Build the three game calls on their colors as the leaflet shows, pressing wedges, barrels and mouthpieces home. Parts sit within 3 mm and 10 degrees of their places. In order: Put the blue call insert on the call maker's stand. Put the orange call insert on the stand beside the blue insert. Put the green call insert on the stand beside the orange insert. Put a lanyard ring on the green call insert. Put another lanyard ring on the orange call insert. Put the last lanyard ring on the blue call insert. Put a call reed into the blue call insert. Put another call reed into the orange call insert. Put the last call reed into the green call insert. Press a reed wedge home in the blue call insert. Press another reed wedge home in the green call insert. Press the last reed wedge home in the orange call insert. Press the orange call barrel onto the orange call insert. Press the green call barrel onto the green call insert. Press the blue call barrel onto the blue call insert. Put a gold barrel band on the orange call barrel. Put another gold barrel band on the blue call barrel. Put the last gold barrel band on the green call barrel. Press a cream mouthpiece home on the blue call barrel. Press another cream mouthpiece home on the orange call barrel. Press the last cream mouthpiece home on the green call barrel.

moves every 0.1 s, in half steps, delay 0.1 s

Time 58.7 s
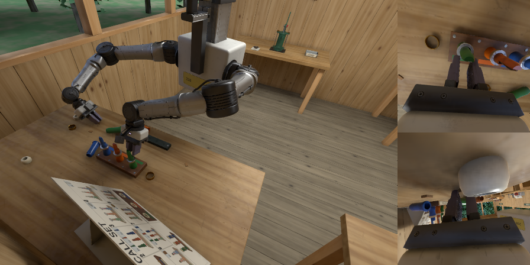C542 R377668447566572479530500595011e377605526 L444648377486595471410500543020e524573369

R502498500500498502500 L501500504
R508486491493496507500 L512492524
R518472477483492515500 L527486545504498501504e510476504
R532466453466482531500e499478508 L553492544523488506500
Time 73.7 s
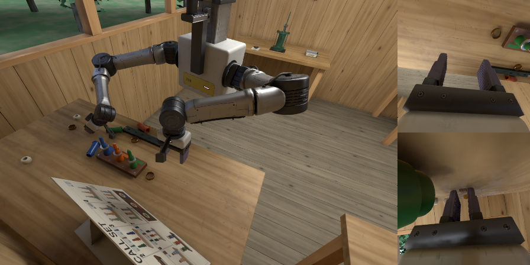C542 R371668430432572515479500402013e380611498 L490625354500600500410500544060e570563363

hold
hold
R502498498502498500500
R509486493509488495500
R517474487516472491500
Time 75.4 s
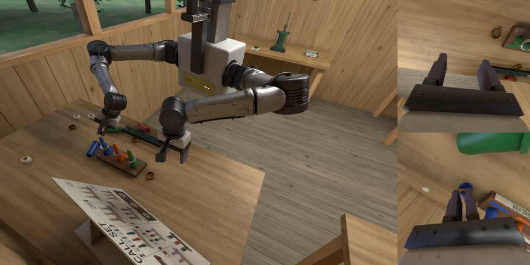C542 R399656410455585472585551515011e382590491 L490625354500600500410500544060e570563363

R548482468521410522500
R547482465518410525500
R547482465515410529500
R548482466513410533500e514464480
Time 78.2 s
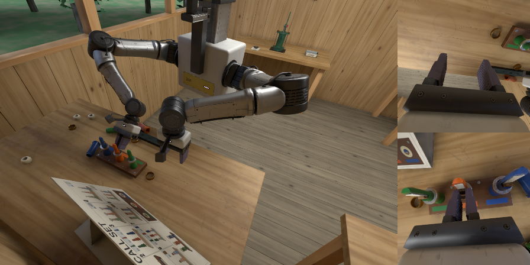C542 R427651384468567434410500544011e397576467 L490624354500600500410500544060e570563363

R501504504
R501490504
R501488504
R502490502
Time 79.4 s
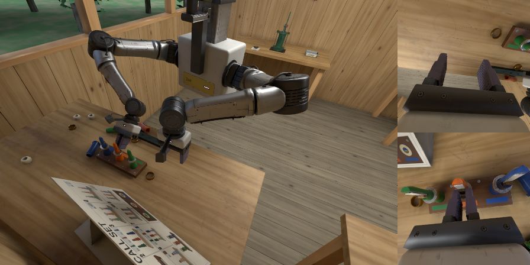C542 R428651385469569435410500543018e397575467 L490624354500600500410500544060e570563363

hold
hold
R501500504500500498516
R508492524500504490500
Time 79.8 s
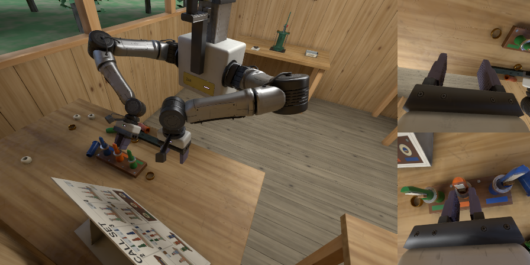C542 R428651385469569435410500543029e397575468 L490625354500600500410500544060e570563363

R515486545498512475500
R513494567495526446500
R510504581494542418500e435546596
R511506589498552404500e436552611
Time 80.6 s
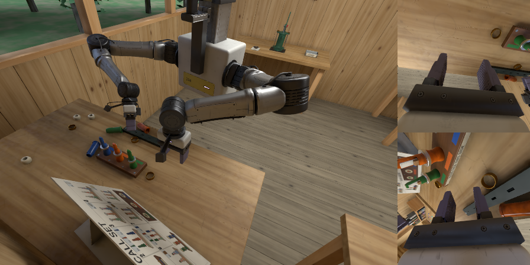C542 R433650415513580442484560579037e379588500 L490624354500600500410500544060e570563363

R512504593533554404500
R513504589538552409500
R510508581541548416500
R507518554533534437500
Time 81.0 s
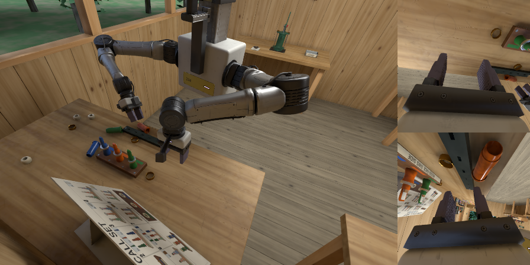C542 R435651435545573449550526582037e376595525 L490625354500600500410500544060e570563363

R503530527521520461500
R503524509511508482500
hold
R500500500500500500500
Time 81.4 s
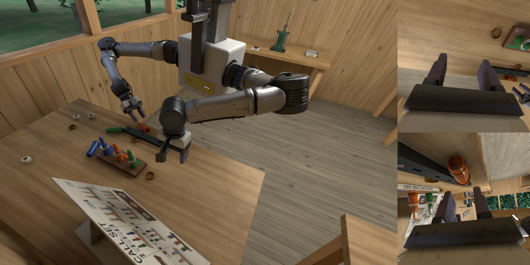C542 R436655441557567452564500577037e377601534 L490625354500600500410500544060e570563363

hold
R500500500500500500500
hold
R500504500
R500518498e500502490
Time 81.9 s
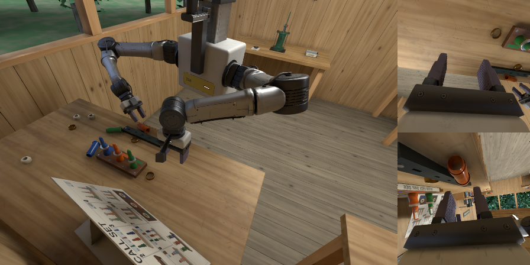C542 R436655441557567452565500576037e377601534 L490625354500600500410500544060e570563363

R500534498e500510488
R500544498e500516486
R500548500
R500538500
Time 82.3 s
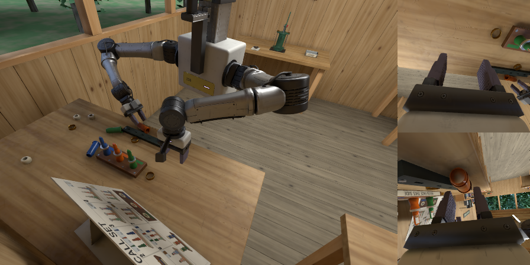C542 R436661440557567452564500576037e377603532 L490624354500600500410500544060e570563363

R500526500500500500463
R500514500
hold
hold
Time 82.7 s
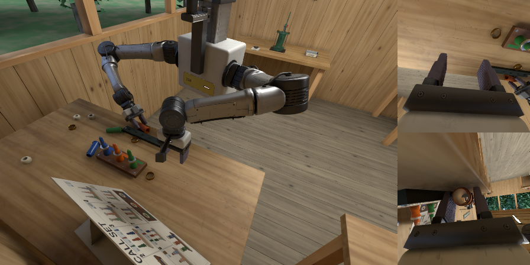C542 R436667440557567452564500576033e377606530 L490624354500600500410500544060e570563363

hold
hold
R500496500500500502500
R498474500496498510500
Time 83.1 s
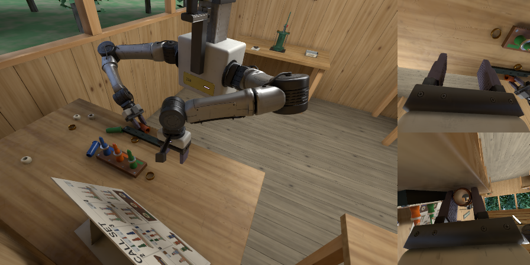C542 R436667440557567452564500576029e377605530 L490625354500600500410500544060e570563363

R497450495494492523500
R491432468488482549500
R487426433484472572500
R484428404485466587500e507418373
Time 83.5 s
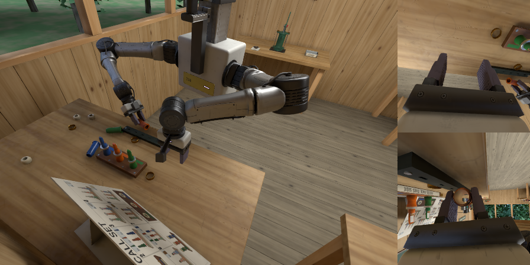C542 R435658438547574452558516580029e376599528 L490625355500600500410500544060e570563363

R482430389490462592500e523406352
R481430385496460593500e542396351
R481430385503458592500e563396355
R481428385511458591500e582400362
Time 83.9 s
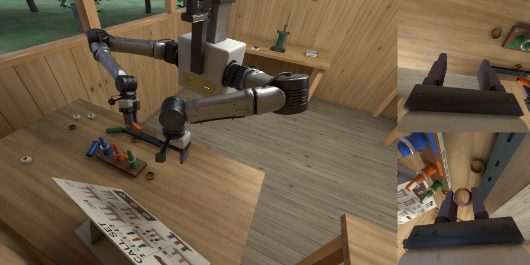C542 R432643416505588453511546588029e381579499 L490625354500600500410500544060e570563363

R483428386517460590500e597408373
R484430392522464585500e604422388
R486440404524468575500e601442406
R489476435521476556500
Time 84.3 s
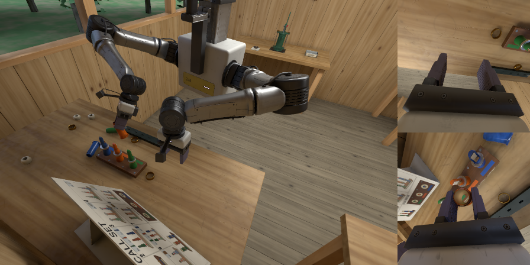C542 R428628391460581457458525587029e400560472 L490625354500600500410500544060e570563363

R494510464516486537500
R496518487509494520500
R499508496
hold
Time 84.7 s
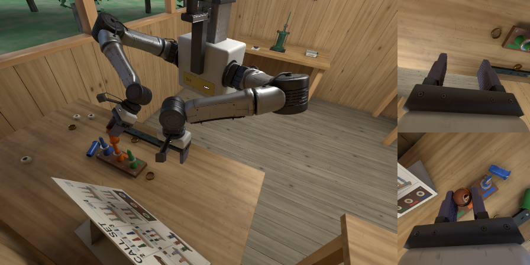C542 R426626382441570460444500583029e412557460 L490625354500600500410500544060e570563363

hold
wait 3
R498502500
hold
hold
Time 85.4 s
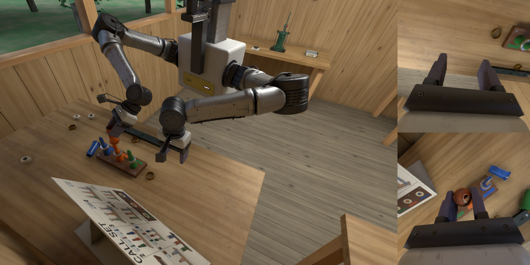C542 R426626381441571460444500583029e412557460 L490625354500600500410500544060e570563363

hold
R500506500500498500500
R500518500
R498538500
R500556500
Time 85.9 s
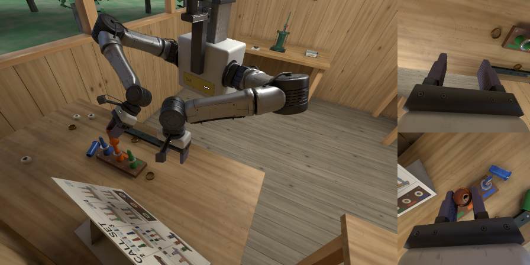C542 R426628381442571460443500582029e412558460 L490625354500600500410500544060e570563363

R500562500
R500556500
R498544500
R496536499
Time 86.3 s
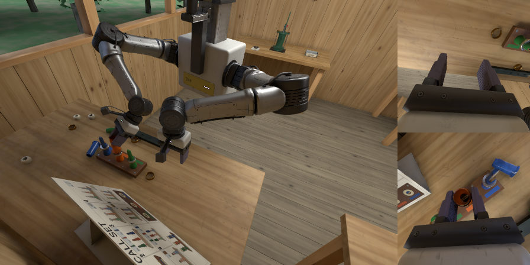C542 R426640381441570459443500582029e412566456 L490624354500600500410500544060e570563363

R496532501
R498522502
R501506504
R503492505
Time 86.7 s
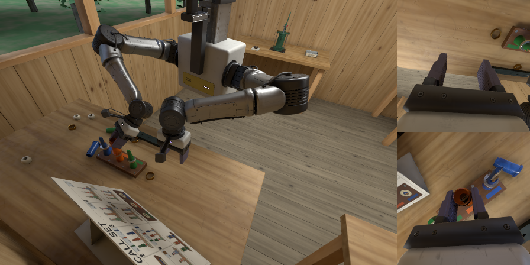C542 R425642381441570459443500582029e412566456 L490625354500600500410500544060e570563363

R503488505
hold
hold
hold
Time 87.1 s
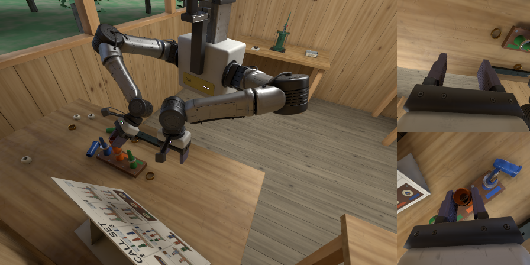C542 R426640381441570459443501582029e411566456 L490624354500600500410500544060e570563363

R504506503
R504510503502500498512
R504508503
hold
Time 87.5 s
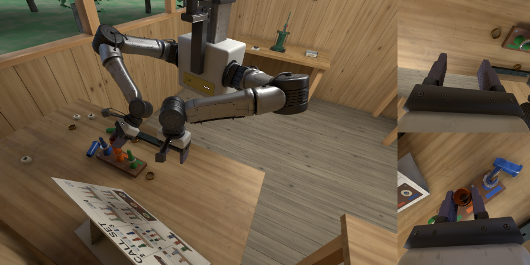C542 R426642381441570459443501582029e411566456 L490624354500600500410500544060e570563363

hold
R502500502
hold
R502496502
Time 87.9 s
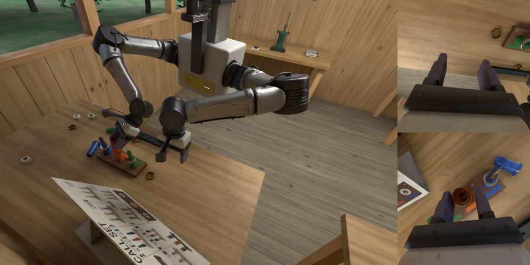C542 R426642382442570459443500582041e411566456 L490625354500600500410500544060e570563363

R516480511
R529460521501500494505
R526446529507504473500
R508446538513508447500
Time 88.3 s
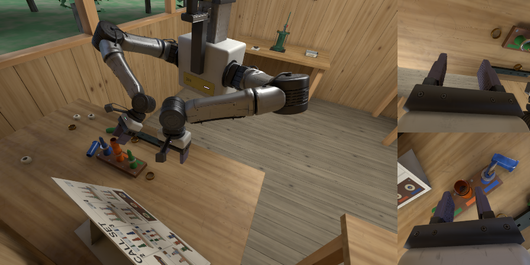C542 R430636385445573460443502582041e411563457 L490625354500600500410500544060e570563363

R475484561521512426500
R447530584525514415500e391554613
R434556598529516412500
R434556602533516412500
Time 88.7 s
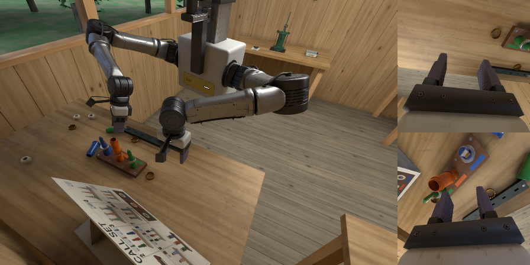C542 R422637402496598480459517590046e389570482 L490624354500600500410500544060e570563363

R436552601535518413500
R436548599539518415500
R439546593540514422500
R447542582536510431500
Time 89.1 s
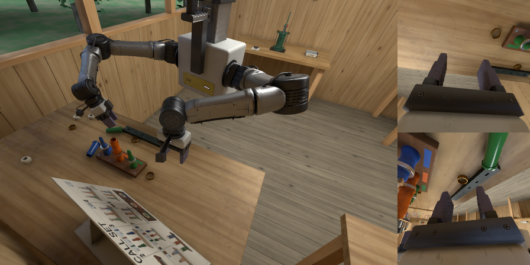C542 R410646420548588500478512597046e380586498 L490625354500600500410500544060e570563363

R466542555527508452500
R483542528517504470500
R497526508e502518488
R500510500503500496500e501502492
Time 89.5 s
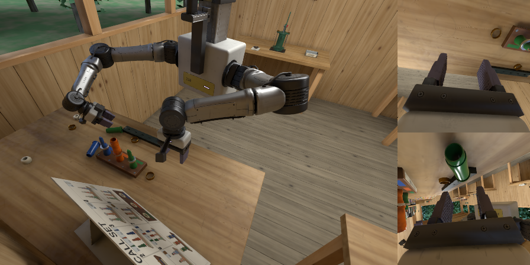C542 R403655431574567511485501599046e378600504 L490625354500600500410500544060e570563363

Re500498498
hold
R500502500
R498516500
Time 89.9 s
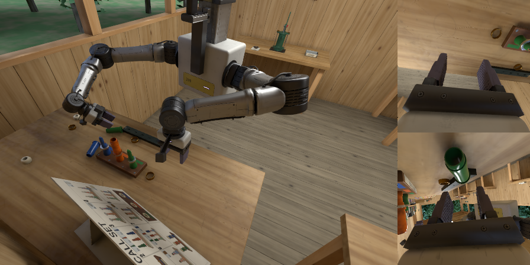C542 R403655430574566511485500599046e378600503 L490625354500600500410500544060e570563363

R498534500
R500546500500502502500
R500548500
R500540500
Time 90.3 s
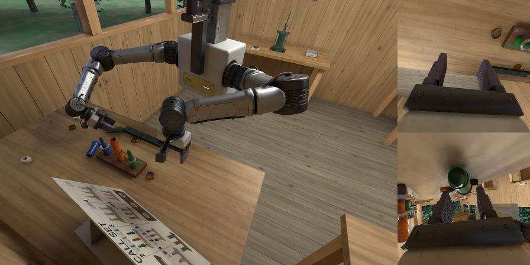C542 R403662430574567510486500599046e379603502 L490624354500600500410500544060e570563364

R500528500500500500460
R500514498500500500460
R500504500500500500460
R500500500500500500460
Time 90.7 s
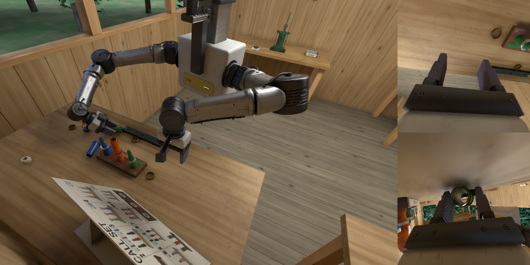C542 R403668430574567510486500599032e379607501 L490625354500600500410500544060e570563364

hold
hold
R500496500
R498474500495498505500e496476510
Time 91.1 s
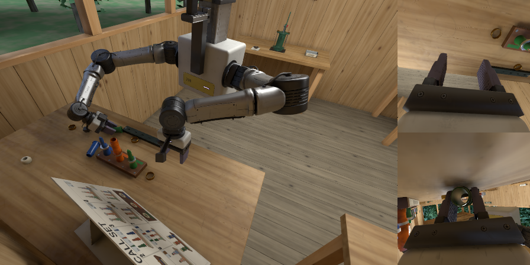C542 R403667430574567510486500599030e379607501 L490625354500600500410500544060e570563363

R501448494487496514500e493456517
R517434470475492530500e494442509
R538432444462488544500
R554434422456484553500
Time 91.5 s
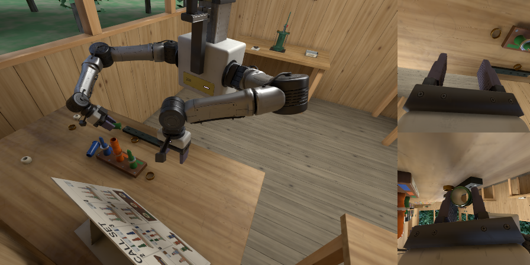C542 R407655424557582501479514597030e378595503 L490625354500600500410500544060e570563363

R562438411458484558500
R565438406460482558500
R567438404462480558500e540418420
R565438406465480561500e556412408
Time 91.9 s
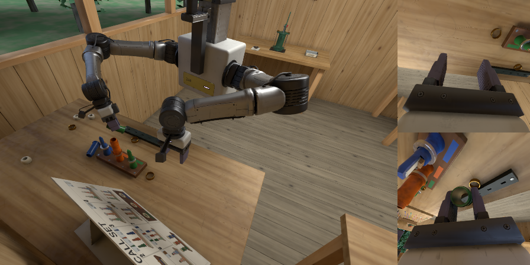C542 R421641404519596479456528586030e384580489 L490625354500600500410500544060e570563363

R565436406469480564500
R565434408471482564500
R567434408472482566500
R562452413476484567500
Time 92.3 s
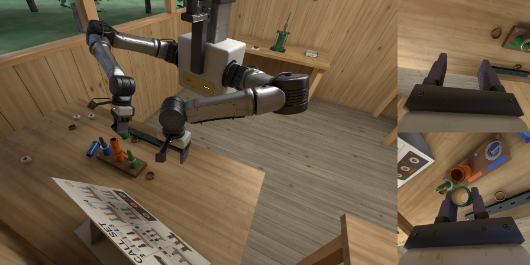C542 R435628384479588458433518572030e401562468 L490625354500600500410500544060e570563363

R554478422479486563500
R533512451486490546500
R512536480492494525500
R499532496496498510500
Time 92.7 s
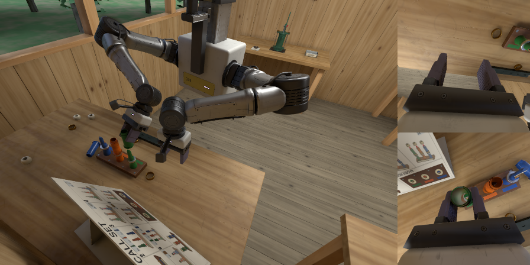C542 R443627373455572447425502566030e416559456 L490624354500600500410500544060e570563363

hold
R498500500502500500500
hold
hold
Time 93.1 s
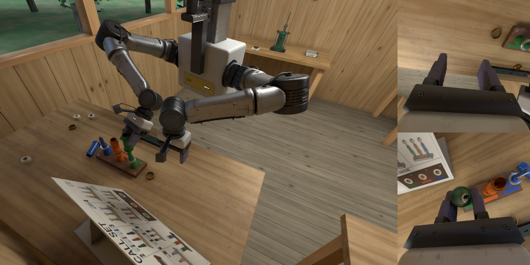C542 R443630373454571446424500565030e417561454 L490625354500600500410500544060e570563363

R500508502e505498497
R500518502500502500500
R500538500
R500556500
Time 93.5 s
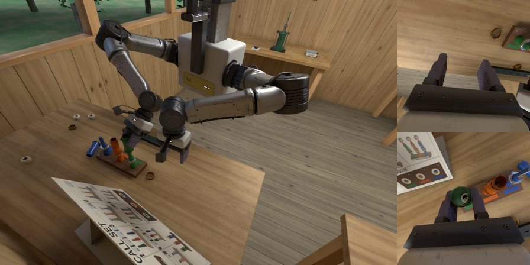C542 R443634373454571447425500566030e418562453 L490625354500600500410500544060e570563363

R500562500
R500556500
R498544498
R496536497
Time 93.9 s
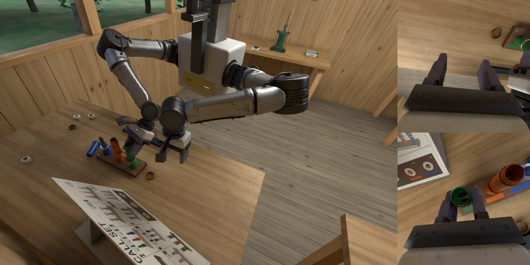C542 R443644373453570446425500566030e418568450 L490624354500600500410500544060e570563363

R496532499
R498522500
R500508502
R501494504
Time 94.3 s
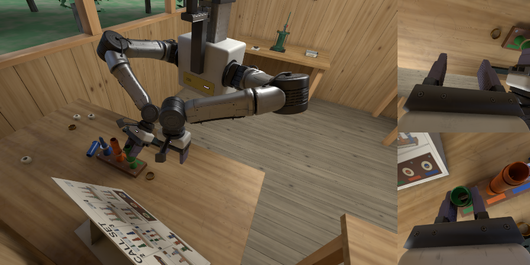C542 R442645373453570446425500566030e418570449 L490625354500600500410500544060e570563363

R501490504
hold
hold
hold
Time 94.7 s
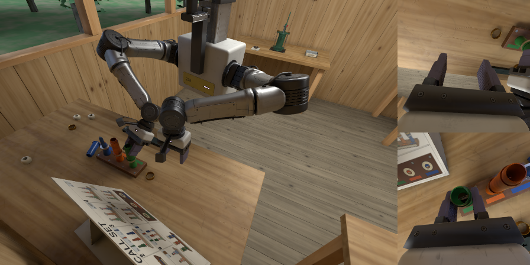C542 R442644373454570446425500566030e417569450 L490624354500600500410500544060e570563363

R502504502
R502508502502500500512
R502508502
hold
hold
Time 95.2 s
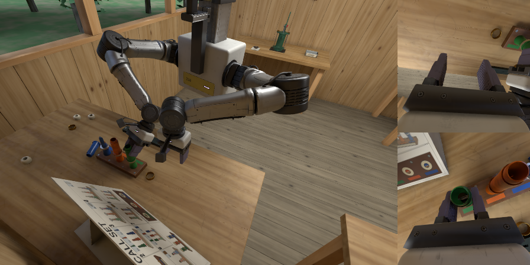C542 R442645373453570446425500566030e418570450 L490624354500600500410500544060e570563363

hold
hold
R502494502
R512480514
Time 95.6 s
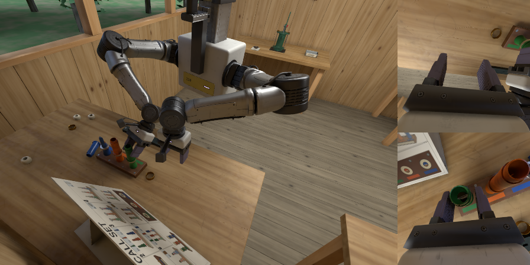C542 R443645373453571447425500566042e418570450 L490625354500600500410500544060e570563363

R521464532503500496540
R512456559515500486540
R494454584529500474540
R476458605545500463535
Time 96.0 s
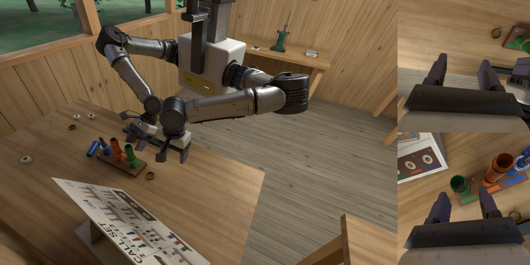C542 R446639380457575450425500566059e415564454 L490624354500600500410500544060e570563363

R468460616552500456500
R466460614552500454500
R470462604548500457500
R478470581538500466500
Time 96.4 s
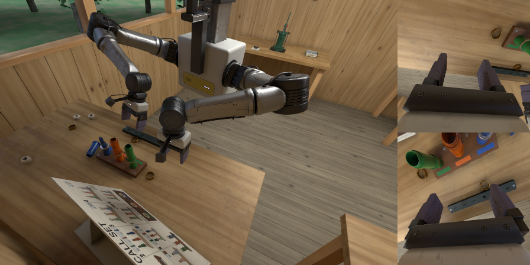C542 R439629406486598484424500566094e396559478 L490625354500600500410500544060e570563363

R484480556526500476500e474504542
R491490527514500488500
hold
R500502500
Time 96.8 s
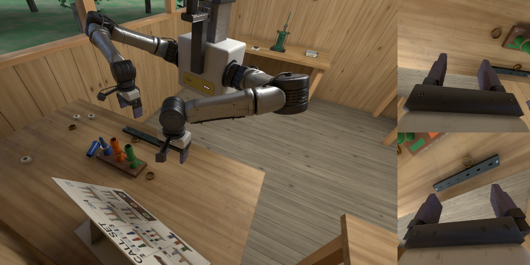C542 R436625416500600499424500565094e393560483 L490625354500600500410500544060e570563363

hold
B499500499
B499500492
B500500478
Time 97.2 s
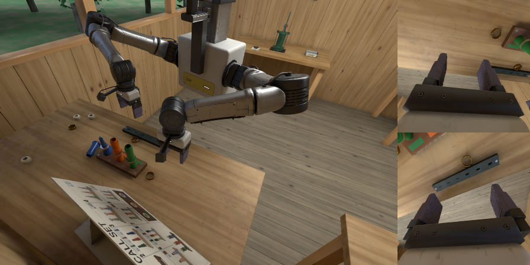C542 R436625417500600499425500566094e393560484 L490624354500600500410500544060e569563363

B500500461
B500500447
B500500437
B500501431
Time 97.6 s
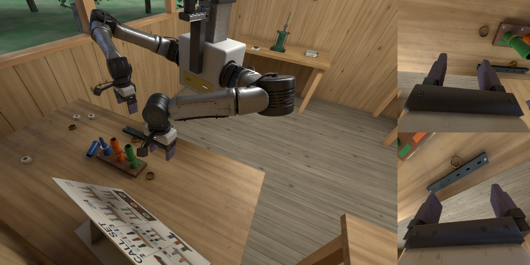C542 R428625426500600499432500573094e393560497 L475624359500600500415500553060e556563359

B500500430
B500500433
B500500439
B500500449
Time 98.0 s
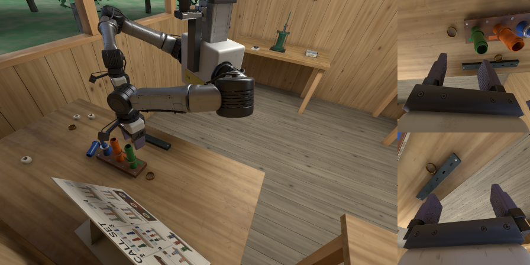C542 R415625449500600499450500587094e397560529 L446625373500600500429500571060e521563355

B500500464
B500500480
hold
hold
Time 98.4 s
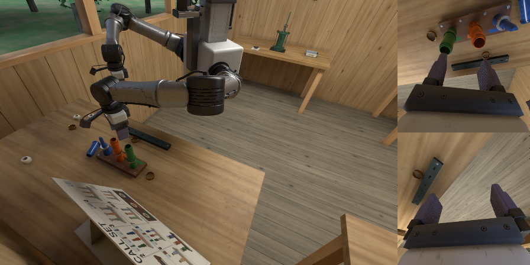C542 R411625460500600499459500591094e400560538 L434625381500600500436500577060e511563356

hold
hold
hold
L481500507504492499486
